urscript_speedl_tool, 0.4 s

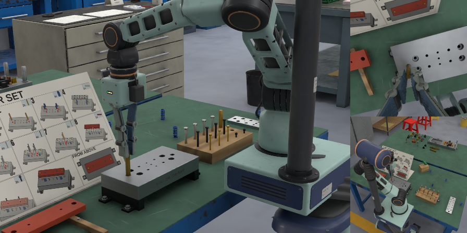R -125 524 1336, 0 100 0, 63 0 77, 11. Base. Camera 1484, 0 32 95, 100 1 0

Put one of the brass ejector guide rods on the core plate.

speedl(in_tool([0.001, 0.000, 0.008, 0.00, 0.00, 0.00]), a=5)
rq_move(255)
set_base([0.000, 0.000, 0.000])
